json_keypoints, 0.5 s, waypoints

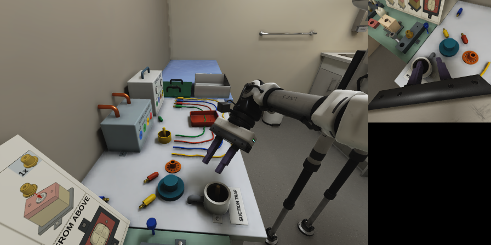R 655 -63 110, 65 32 -69, 44 -90 0, 34. Camera 805 233 438, -20 -83 -52, -97 24 -1
{"arm": {"points": [576.3, -101.2, 192.4, 642.8, -38.7, 109.8, 666.7, -87.4, 110.0]}}

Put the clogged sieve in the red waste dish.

{"arm": {"points": [580.0, -71.8, 146.3, 644.3, -11.1, 63.9, 660.2, -34.5, 64.0]}}
